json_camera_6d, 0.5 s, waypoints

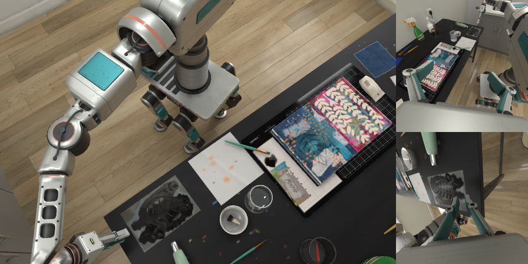R -245 333 993, 49 1 87, -62 70 35, 17. L 422 -471 982, -39 89 24, -80 -46 38, 144. Camera 1106, 0 -38 -92
{"right": {"position": [-0.245, 0.333, 0.993], "rotation": [0.611, 0.710, -0.351, -0.619, 0.704, 0.346], "gripper": 0.017}, "left": {"position": [0.422, -0.471, 0.982], "rotation": [-0.451, 0.041, -0.892, -0.801, -0.458, 0.384], "gripper": 0.144}}

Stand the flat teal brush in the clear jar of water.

{"right": {"position": [-0.111, 0.224, 1.015], "rotation": [0.702, 0.471, -0.533, -0.474, 0.869, 0.143], "gripper": 0.022}, "left": {"position": [0.422, -0.472, 0.982], "rotation": [-0.451, 0.041, -0.892, -0.802, -0.458, 0.385], "gripper": 0.144}}
